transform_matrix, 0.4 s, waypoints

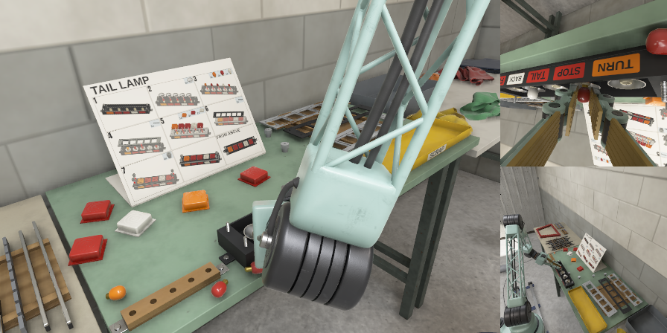R 666 71 51, 18 -86 -48, 98 20 0, 20. Base. Camera 606 619 444, 19 -86 -46, -98 -19 -5
matrix: -0.097 0.979 0.180 0.666 0.467 0.205 -0.860 0.071 -0.879 0.001 -0.477 0.051; gripper: 0.020
base: 0.000 0.000 0.000

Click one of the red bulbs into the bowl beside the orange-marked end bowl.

matrix: -0.098 0.978 0.181 0.666 0.475 0.206 -0.855 0.071 -0.874 0.002 -0.485 0.052; gripper: 0.014
